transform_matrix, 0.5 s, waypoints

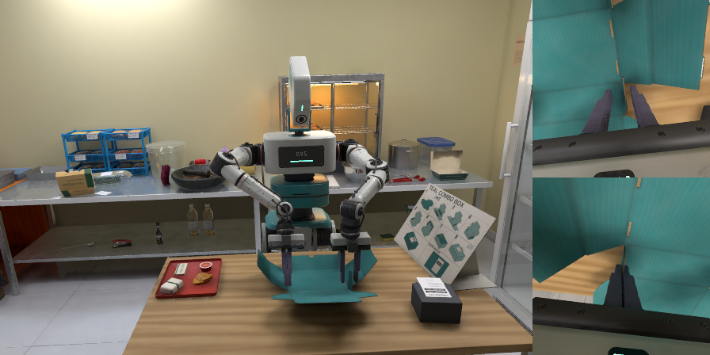R 609 -108 51, 57 -2 -82, 3 100 0, 1. L 602 109 53, 0 0 -100, 2 100 0, 36. Base. Camera 1769 -197 768, -96 2 -27, 3 100 -3
right matrix: -0.824 0.034 0.566 0.609 0.028 0.999 -0.020 -0.108 -0.566 0.000 -0.824 0.051; gripper: 0.001
left matrix: -1.000 0.024 -0.002 0.602 0.024 1.000 -0.001 0.109 0.002 -0.001 -1.000 0.053; gripper: 0.036
base: 0.000 0.000 0.000

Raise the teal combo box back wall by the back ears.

right matrix: -0.622 0.032 0.783 0.594 0.019 0.999 -0.026 -0.107 -0.783 -0.001 -0.622 0.055; gripper: 0.000
left matrix: -1.000 0.024 -0.002 0.602 0.024 1.000 0.000 0.109 0.002 0.000 -1.000 0.053; gripper: 0.000
